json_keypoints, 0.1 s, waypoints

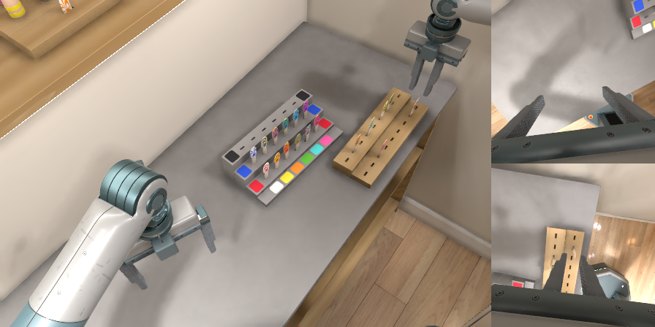R 625 -416 129, 0 0 -100, -93 -38 0, 28. L 471 314 213, 0 0 -100, 0 -100 0, 128. Base. Camera 123 288 952, 53 -21 -82, -47 -88 -8
{"right": {"points": [625.5, -416.3, 249.3, 647.5, -407.0, 129.3, 603.2, -424.9, 129.3]}, "left": {"points": [471.2, 314.4, 333.4, 471.0, 240.3, 213.4, 471.0, 388.3, 213.3]}, "base": [0.0, 0.0, 0.000]}

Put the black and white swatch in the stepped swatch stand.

{"right": {"points": [625.7, -416.3, 209.3, 647.5, -407.1, 89.3, 603.1, -424.8, 89.3]}, "left": {"points": [470.7, 314.8, 333.4, 470.7, 240.7, 213.5, 470.7, 388.7, 213.3]}, "base": [0.0, -0.3, 0.000]}
